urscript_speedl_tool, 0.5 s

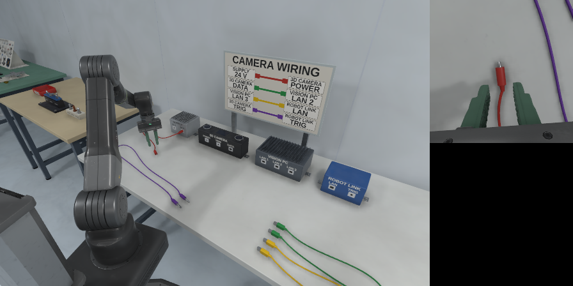R -328 670 1044, 8 98 -19, -92 0 -40, 29. Base. Camera 727, -1 54 84, 100 2 0

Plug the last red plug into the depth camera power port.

speedl(in_tool([0.005, -0.001, 0.078, 0.01, 0.00, -0.06]), a=5)
rq_move(189)
set_base([0.000, 0.000, 0.000])
